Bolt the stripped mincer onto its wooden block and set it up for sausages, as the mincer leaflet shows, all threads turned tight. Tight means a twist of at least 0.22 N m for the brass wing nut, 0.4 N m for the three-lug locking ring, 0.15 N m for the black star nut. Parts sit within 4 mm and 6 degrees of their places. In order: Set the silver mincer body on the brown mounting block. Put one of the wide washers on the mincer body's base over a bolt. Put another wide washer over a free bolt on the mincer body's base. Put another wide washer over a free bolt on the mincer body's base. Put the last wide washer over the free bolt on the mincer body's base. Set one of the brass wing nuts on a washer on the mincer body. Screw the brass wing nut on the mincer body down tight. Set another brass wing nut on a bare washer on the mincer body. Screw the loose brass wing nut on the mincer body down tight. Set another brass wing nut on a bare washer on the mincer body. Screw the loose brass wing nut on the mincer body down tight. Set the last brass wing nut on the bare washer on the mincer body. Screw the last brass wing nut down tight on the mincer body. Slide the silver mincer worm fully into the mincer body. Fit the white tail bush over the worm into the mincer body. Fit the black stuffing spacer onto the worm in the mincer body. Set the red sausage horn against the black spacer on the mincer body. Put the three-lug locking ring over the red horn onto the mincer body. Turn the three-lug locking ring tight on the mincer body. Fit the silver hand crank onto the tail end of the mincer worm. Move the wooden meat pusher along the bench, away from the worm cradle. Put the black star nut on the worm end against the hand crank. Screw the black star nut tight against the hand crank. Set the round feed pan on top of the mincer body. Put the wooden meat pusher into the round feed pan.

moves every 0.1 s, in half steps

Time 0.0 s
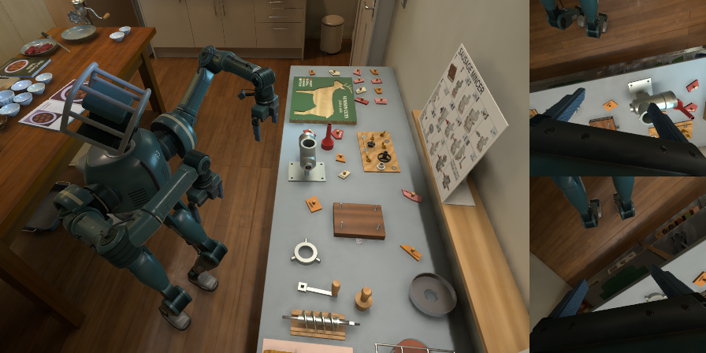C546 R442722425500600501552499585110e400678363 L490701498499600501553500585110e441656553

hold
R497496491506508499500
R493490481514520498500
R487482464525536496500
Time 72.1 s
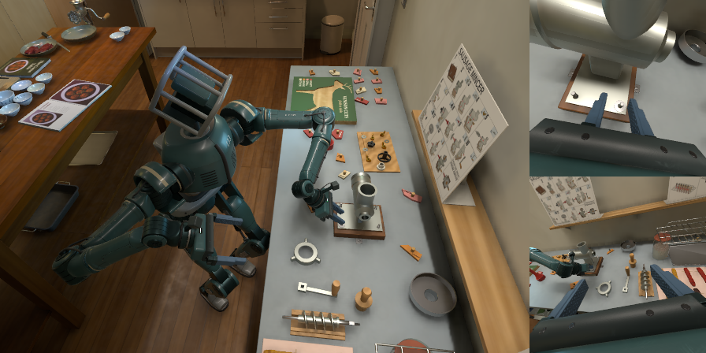C546 R475688371591539511511500401110e358702365 L559761442570571493490500401038e546701514

L515472615507490507500
L518480622509488507500e494482610
L520484624509486507500e485484613
L522486627509486507500
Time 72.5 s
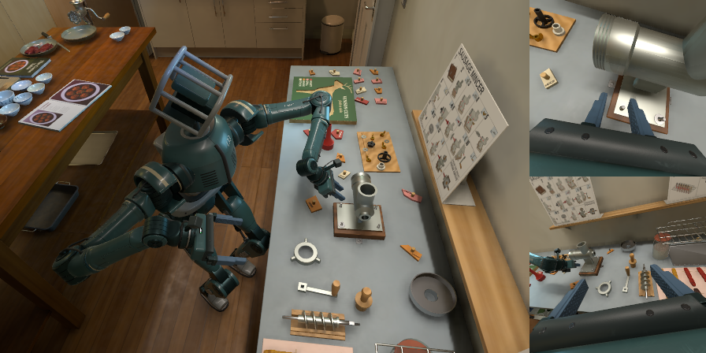C546 R475688371591539511511500401110e359703365 L562756467566575502498505400038e545698537

L522486627509486507500
L522486625507486507500
L526486621507486507500
L535488618507486505500
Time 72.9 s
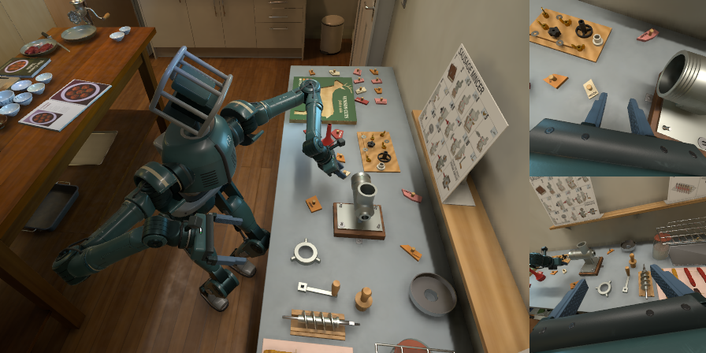C546 R475688371591539511511500401110e359702365 L567753493561578512507510401038e536700561

L550492611506488503500
L566496603504488501500
L581500593505488497500
L593504585503488494500
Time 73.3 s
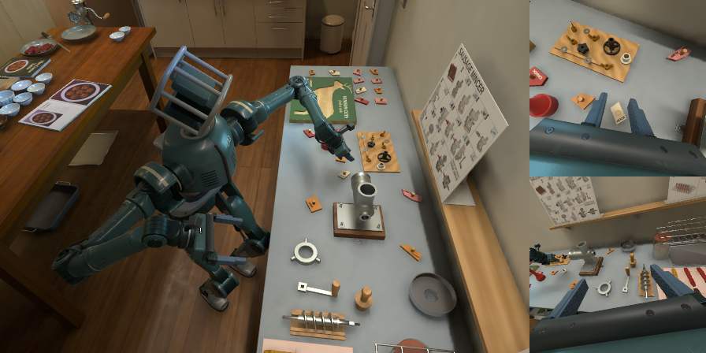C546 R475688371591539511511500401110e359702365 L581752515559578520516514402038e525704575

L595504579503488494500
L593504579503488494500
L594508577501488494500
L596510577499488496500
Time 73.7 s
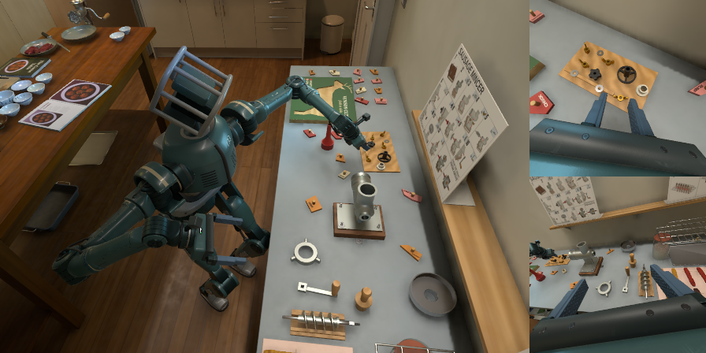C546 R475688371591539510511500401110e359702365 L601754532560576527525514404038e523705577

L594516577494490497500
L590522574490490499500e516494484
Re498496502 L590530574488490502500e524488473
L588532572485490504500
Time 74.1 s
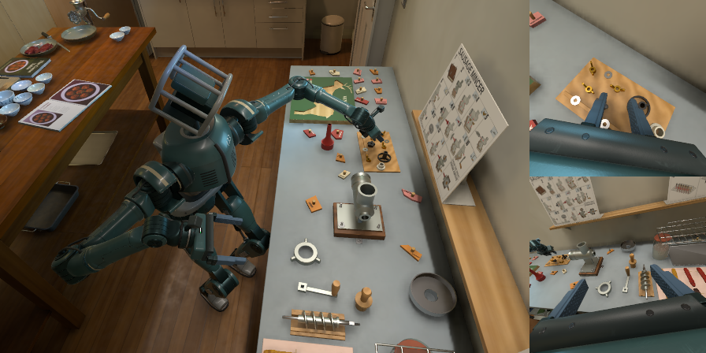C546 R475688371591539510511500401110e358702365 L621758549557578527532509406038e526704574

L581530565485492504500
L570528557488492502500
L554520542490494501500
L539514526492496501500
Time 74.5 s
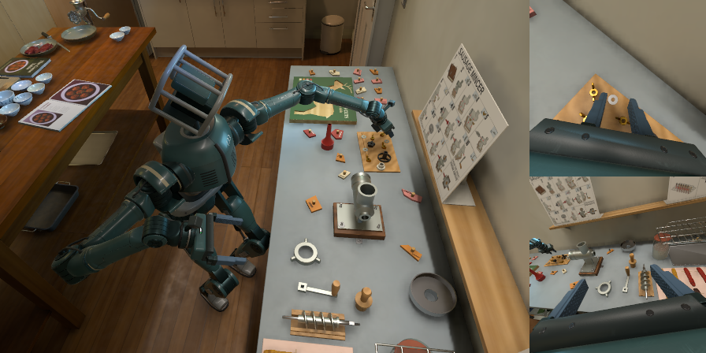C546 R475688371591539510511500401110e358702365 L635764562553581523538501407038e534705564

L523508511
hold
hold
hold
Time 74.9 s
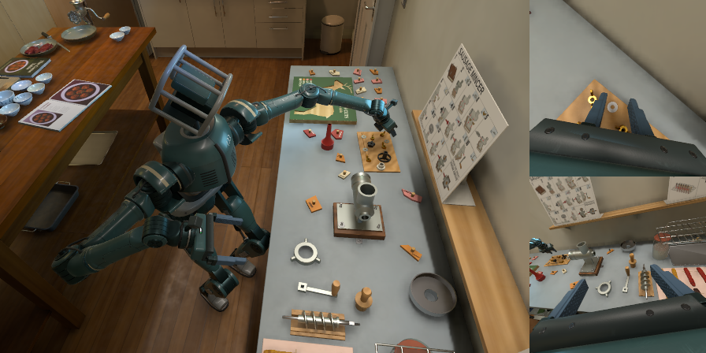C546 R475688371591539510511500401110e358702365 L638765564553582522538500408038e536706561

hold
L500516500
L498530500
L498542502
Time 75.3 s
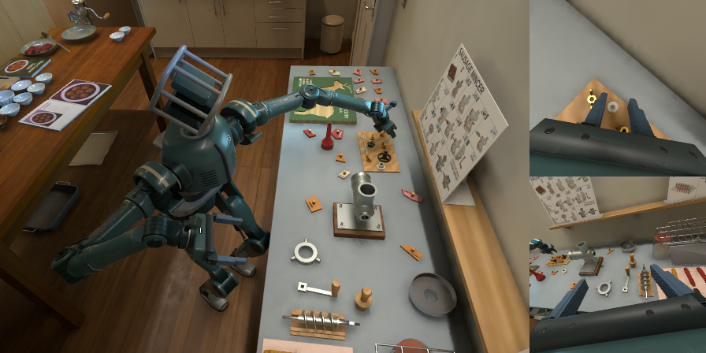C546 R475688371591539510511500401110e358702365 L638768564553582522539500408038e536707561

L498546502
L498542502
L498530500
L498516500
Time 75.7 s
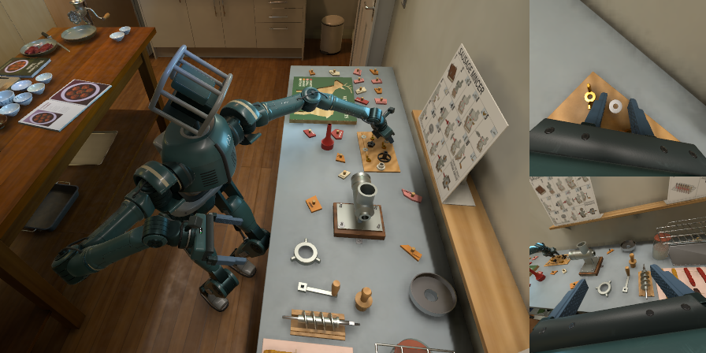C546 R475688371591539510511500401110e358702365 L638777564553582522538500408038e537710559

hold
hold
L500502500500500500481
hold
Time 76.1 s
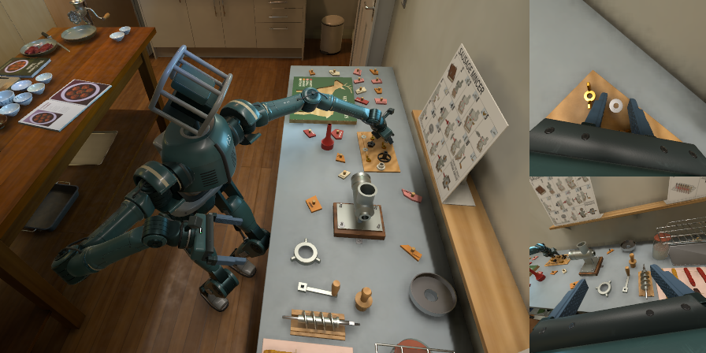C546 R475688371591539510511500401110e358702365 L637777564553582522538500408032e537710559

hold
hold
hold
hold
L496478497500502500500
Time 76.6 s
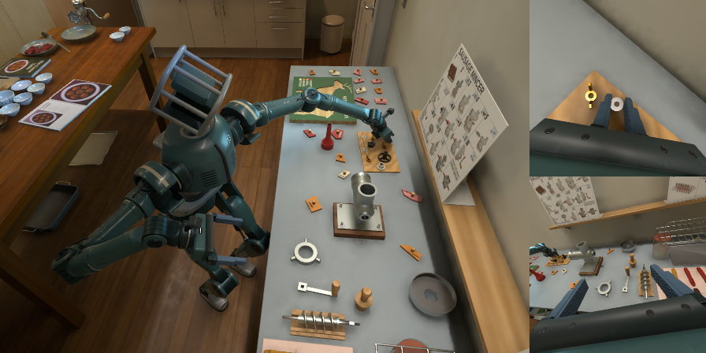C546 R475688371591539510511500401110e358702365 L637777564553582522538500408022e537710559

L489454492500506502500
L459440478499516506500
L427444461501528510500
L406454450500536512500
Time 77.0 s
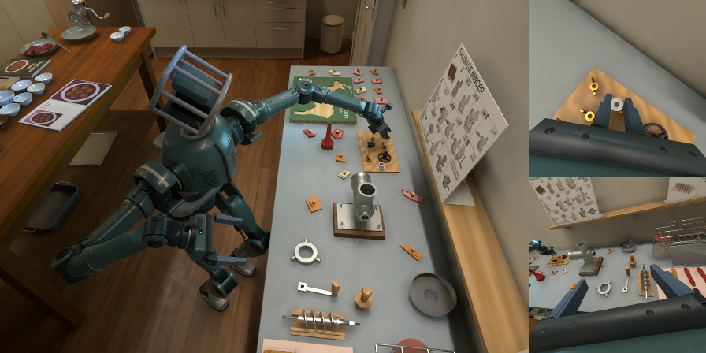C546 R475688371591539511511500401110e358702365 L629767559552584516528501404022e529705570

L397462442498540514500
L394466440498540514500e437510559
L394468440498540514500e443516546
L392468437500542514500e448520537
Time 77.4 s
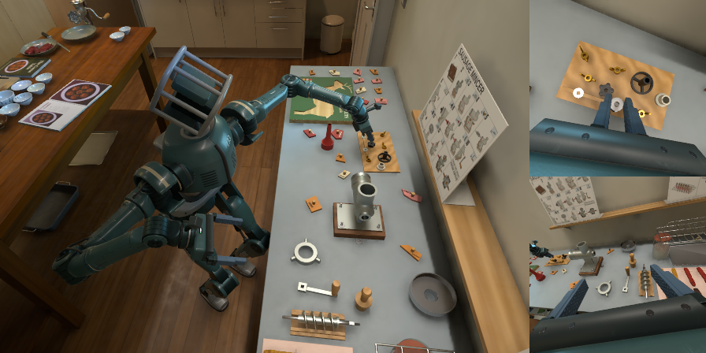C546 R475688371591539511511500401110e359703365 L607759547547588501499502400022e516707584

L394468436500540514500e458520526
L402474427498532512500
L412482414499524508500
L426492400500514502500
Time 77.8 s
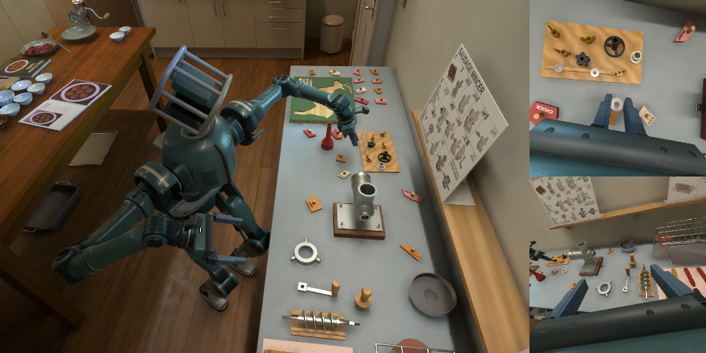C546 R475688371591539510511500401110e359702365 L586753532540591491476501403022e509710588

L443498391499504496500
L454504386497496493500
L459506383497494491500
L459506383497494491500
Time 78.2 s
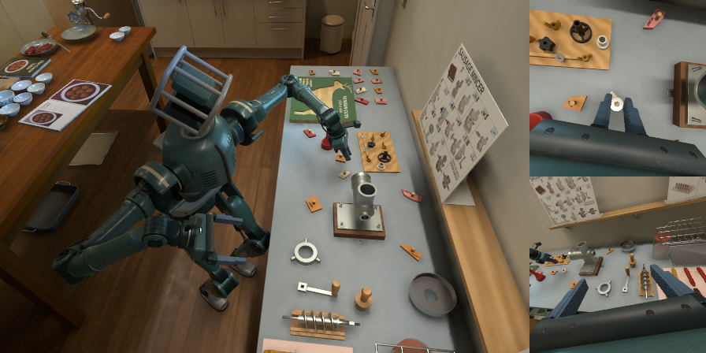C546 R475688371591539510511500401110e359702365 L576753508544589490476501403022e518706581

L461506383497492491500
L460506385497492491500e574468412
L460506385497492491500e572466399
Re498498502 L462502387498492490500e565474386
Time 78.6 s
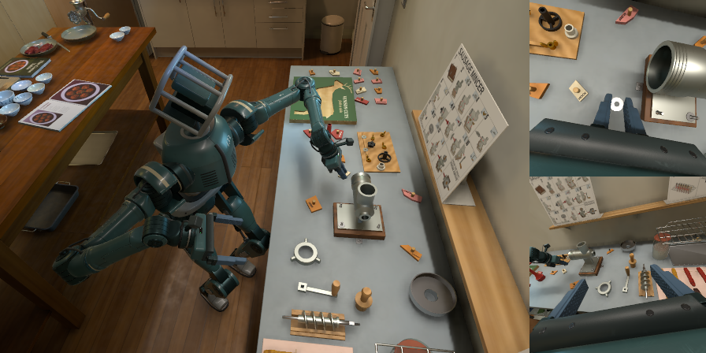C546 R475688371591539510511500401110e359703365 L567754483551586491482501402022e534700563

L462504389497492491500e558484383
L466508404497494493500e542492391
L473514421499496494500e528496405
L483524451499498496500
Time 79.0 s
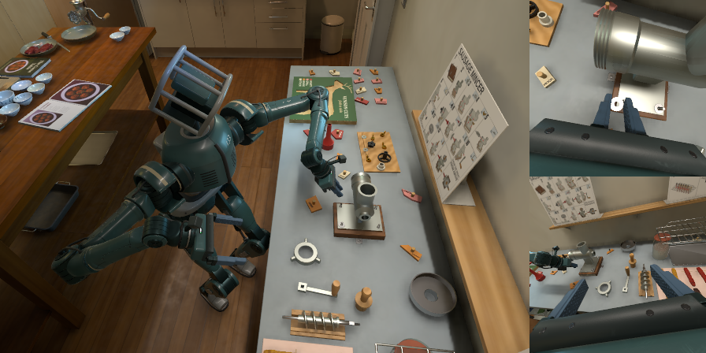C546 R475688371591539510511500401110e358702365 L560756463556583493486501401022e544698540

L493530479
L497522493
L500508498500500500500
L500500500
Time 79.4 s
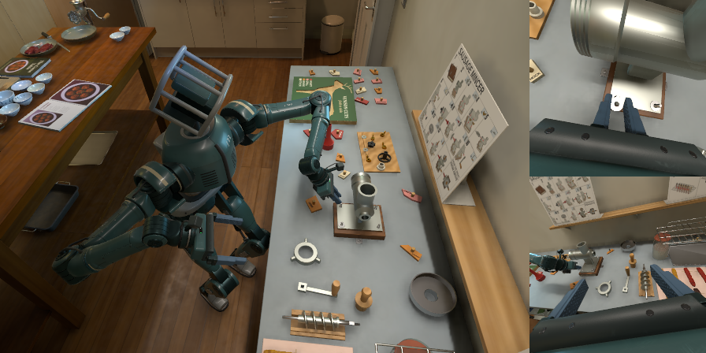C546 R475688371591539510511500401110e358702365 L559760460557582493487500401022e545699535

hold
hold
hold
L512504498
L523508495
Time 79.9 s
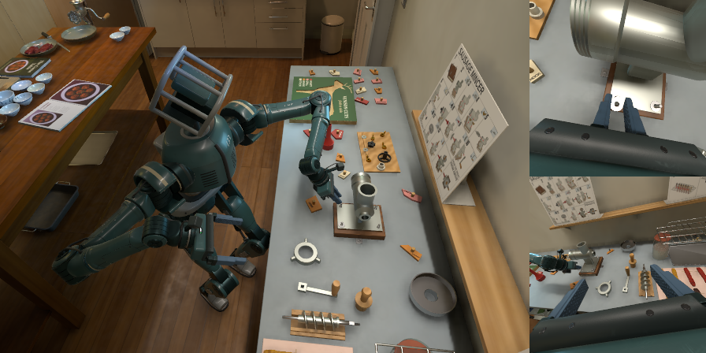C546 R475688371591539510511500401110e358702365 L560761460557582493487500401022e545699536

L519514497498498500500
L510518498
L502518498
L500514500
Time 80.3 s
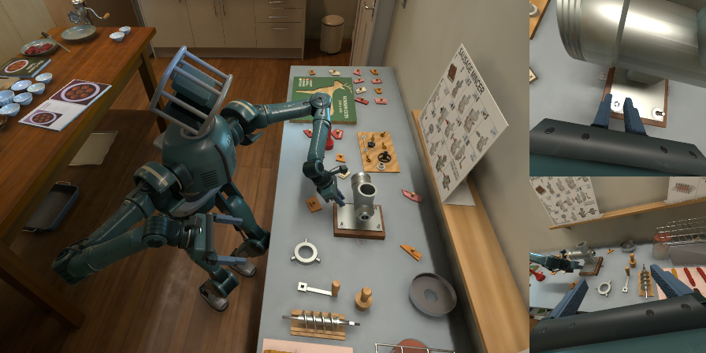C546 R475688371591539510511500401110e358702365 L562764459557582493488500401022e545701535

L500508500
hold
hold
hold
L500514500
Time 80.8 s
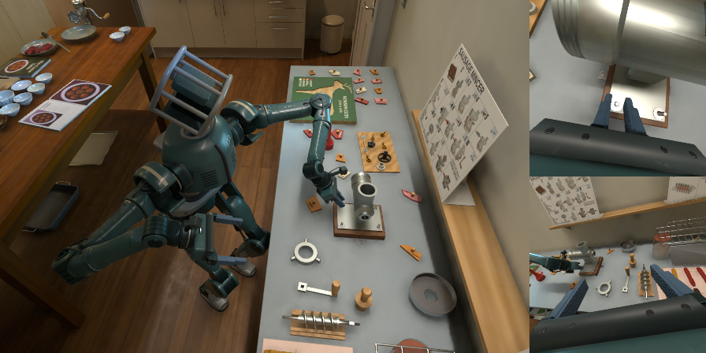C546 R475688371591539510511500401110e358702365 L562765459557582493488499401022e545702535

L500526500500500500512
L500520500
L500506500
hold
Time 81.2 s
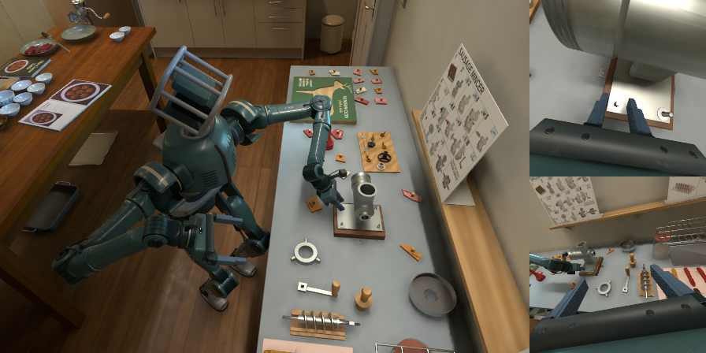C546 R475688371591539510511500401110e358702365 L562769459557582493488500401034e545703534

hold
hold
L493480505
L485458516502494500504e497476508
L488450551502478500500
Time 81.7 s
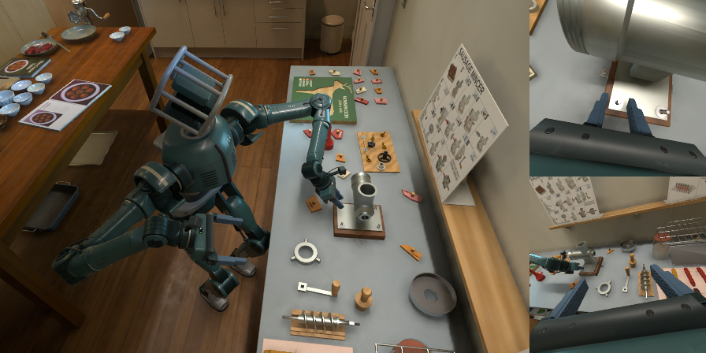C546 R475688371591539510511500401110e358702365 L561764461557582494489500401038e545701536

L497454587502460500500
L508464610502448500500
L517476618504444501500
L530482622507444495500e479500562
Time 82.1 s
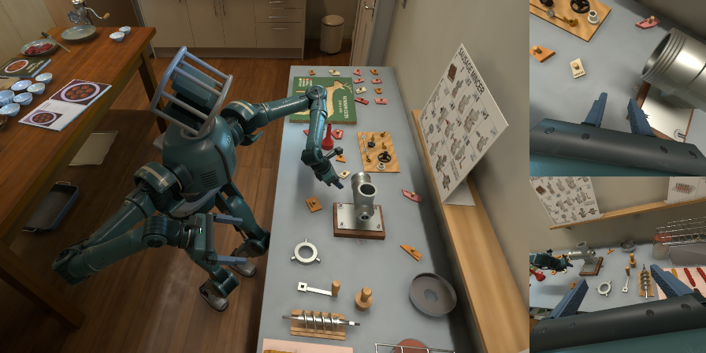C546 R475688371591539511511500401110e359703365 L562756482555582514523501403038e542699548

L541488619509444491500e480500556
L549494617512446488500e482506542
L558498616515448484500e483510536
L560502610515452484500e486510526
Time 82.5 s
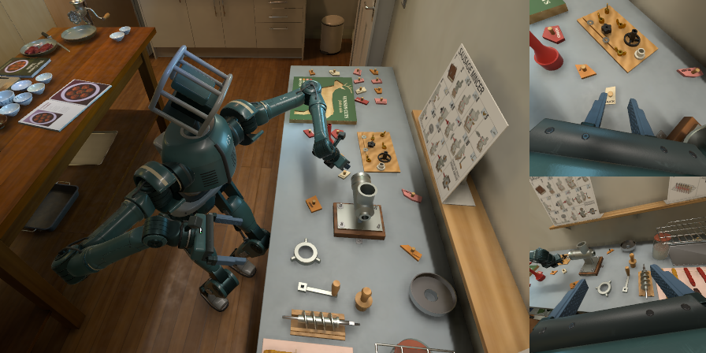C546 R475688371591539510511500401110e358702365 L572755507551575541559504419038e537700558

L565504605512456486500e486508526
L570510601510460489500e489508523
L571514593505464493500e492508515
L576522590501468496500e494508511
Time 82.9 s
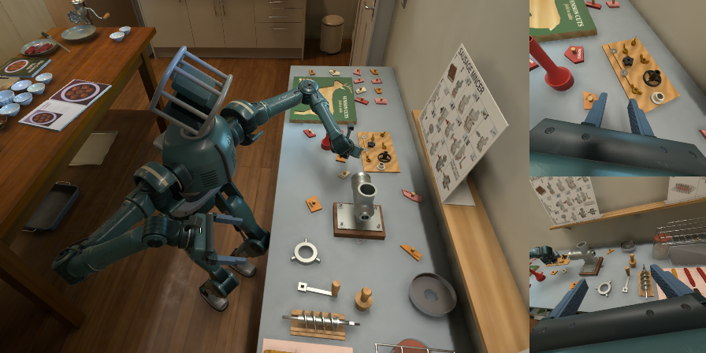C546 R475688371591539510511500401110e358702365 L587757528541568560580504441038e535702562

L576526584496472497500e497510506
L571524577494476499500e503506496
L565520566494478499500e508502487
L550516548496484499500
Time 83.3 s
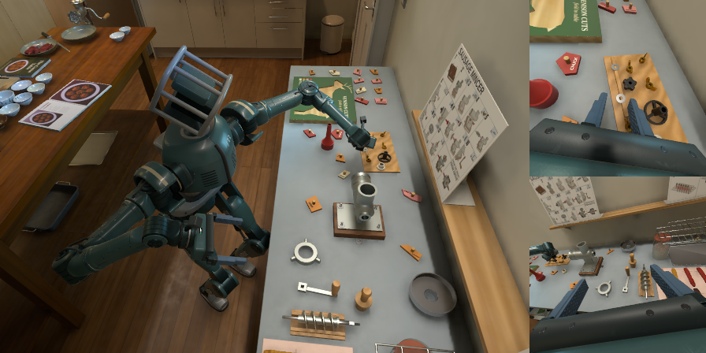C546 R475688371591539510511500401110e358702365 L602761545529570565591502458038e535703562

L534512531498490498500
L518506515
L507502505
hold
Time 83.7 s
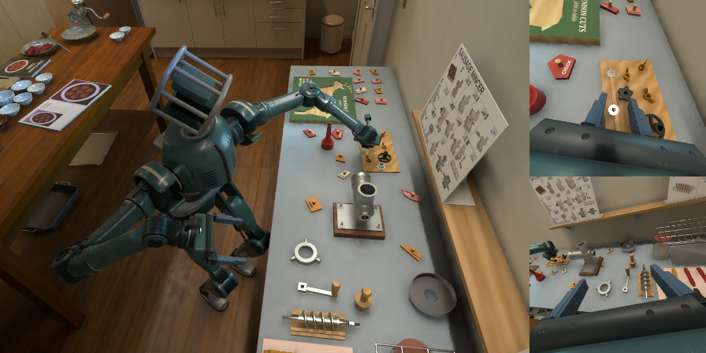C546 R475688371591539510511500401110e358702365 L606763549527570566592501462038e536704560

hold
hold
L500516500
L502532500498500500500
L502544500
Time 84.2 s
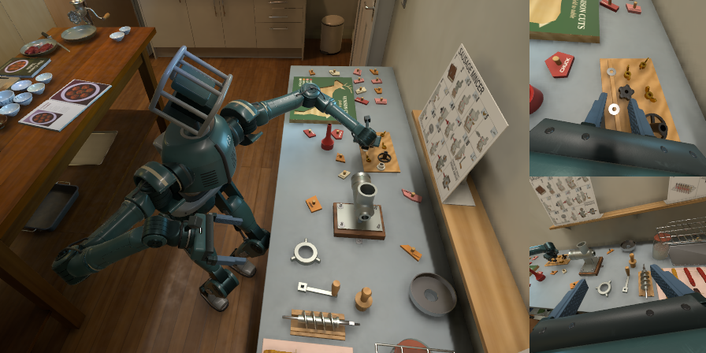C546 R475688371591539510511500401110e358702365 L606766549527571565592500462038e537705559

L502546500
L502542500
L502534500
L502518500
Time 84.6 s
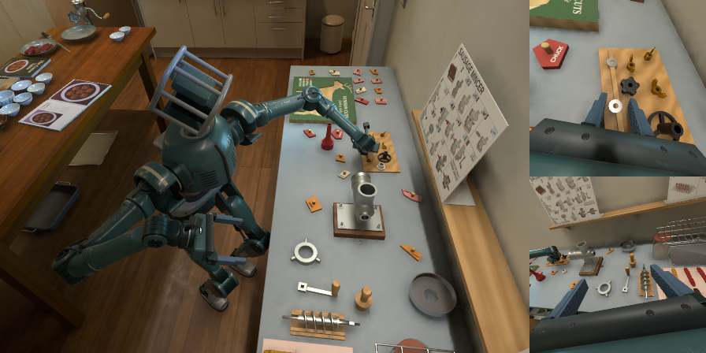C546 R475688371591539510511500401110e358702365 L607775549527571565592500462038e538707557

hold
hold
L500500500500498500481
L500500500
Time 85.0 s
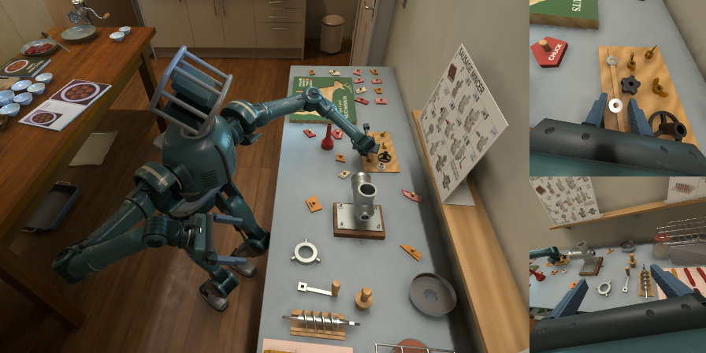C546 R475688371591539510511500401110e358702365 L607776549527571565593500462032e538708557

L500500498500500500500
hold
hold
hold
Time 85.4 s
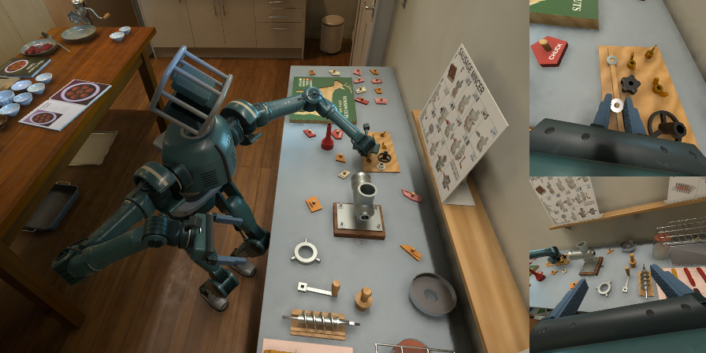C546 R475688371591539510511500401110e358702365 L607776549527571565593500462022e538708557

L500480500
L501460496499500496500
L500438484500500484500
L500424472500500470500
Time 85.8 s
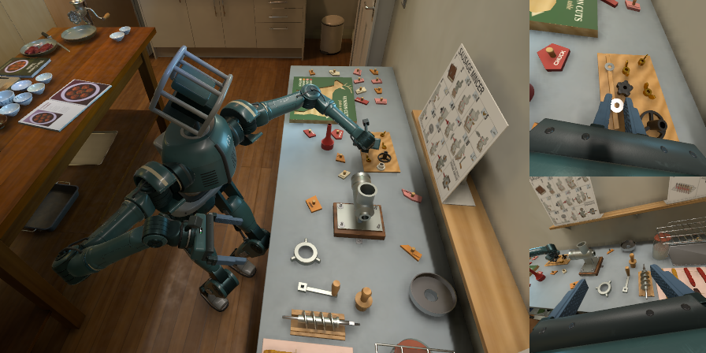C546 R475688371591539510511500401110e358702365 L607766547532569565592493462022e537706559

L502422462502500460500
L503428456503500454500e495484505
L503432452501498452500
L501432452501500452500
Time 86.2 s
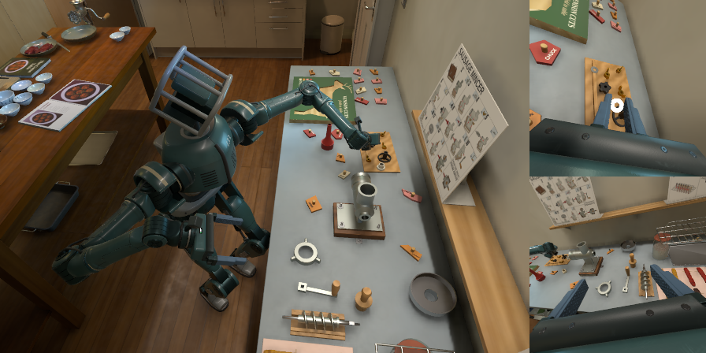C546 R475688371591539510511500401110e358702365 L607750537553554565585462462022e536703561

L500440458503500456500
L499450464502500462500
L500462474500500472500
L499472480501500482500
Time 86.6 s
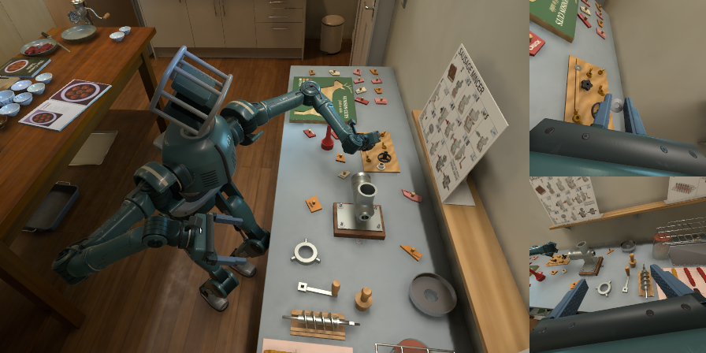C546 R475688371591539510511500401110e358702365 L607740530565538566572443462022e537702559

L499486490501500490500
hold
hold
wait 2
L500500500
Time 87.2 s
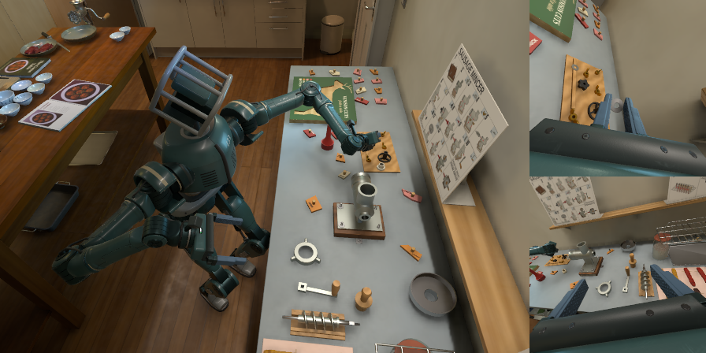C546 R475688371591539510511500401110e358702365 L607739529566536566571441461022e537702558

R500492500e500492500 L500492500e500488498
R500480500e500480500 L500480500e500476498
R500466500e500466500 L500464500e500464500
R500454500e502458498 L500454500e500458500
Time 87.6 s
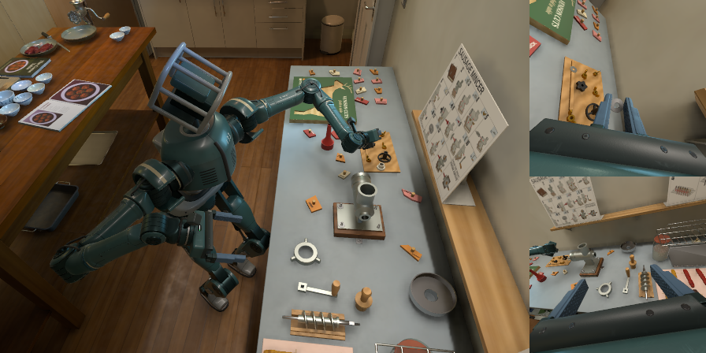C546 R475684371591539510511500401110e359698365 L607735529566536566571441461022e537698558

R500446500e505454497 L500446500e500454500
R500450500e502456498 L500450500e500456500
R500456500e500456500 L500456500e500456500
R500456500e500458500 L500458500e500458500
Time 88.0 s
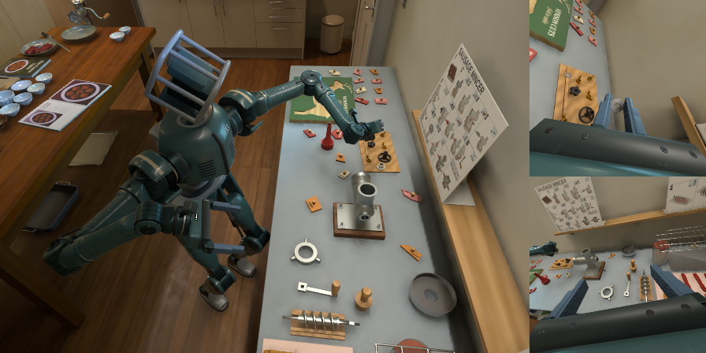C546 R475673371591539511511500401110e359689364 L607725529566536566571441461022e537688558

R500456500e500458500 L500456500e500458500
R500460500e500458500 L500458500e500458500
R500462500e498458502 L500460500e500458500
R500458500e498458500 L500458500e500458500
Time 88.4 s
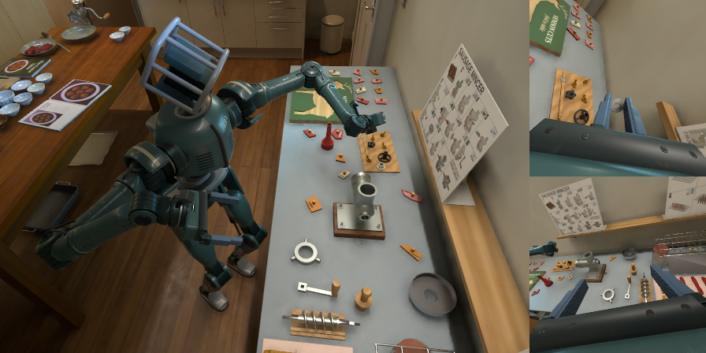C546 R475664371591539510511500401110e359680364 L607715529566536566571441461022e537679559

R500458500e500458500 L500460500e500458500
R500464500e498460502 L500464500e500458498
R500472500e493462503 L500472500e502462498
R500484500e493476503 L500484500e500478498
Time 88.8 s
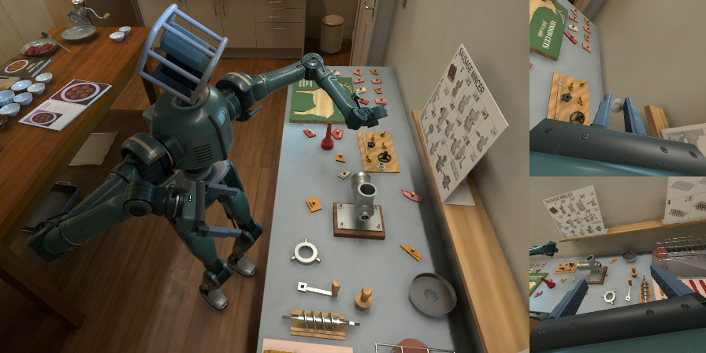C546 R475656371591539510511500401110e359671365 L607708529566536566571441461022e537670558

R500496500
hold
hold
hold
hold
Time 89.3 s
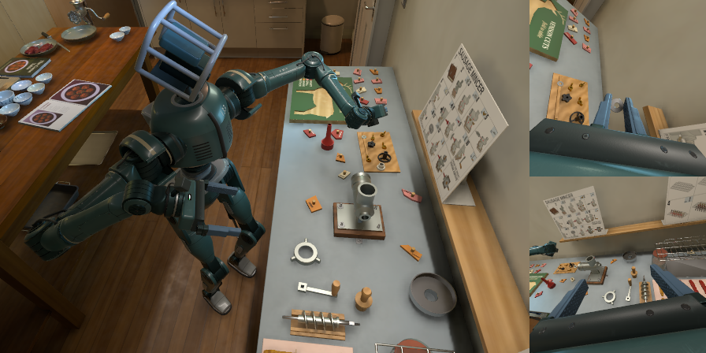C546 R475656371591539510511500401110e358670365 L607707529566536566571441461022e537669558

L500500500 B503496493
B507489479
B512480462
B516473449
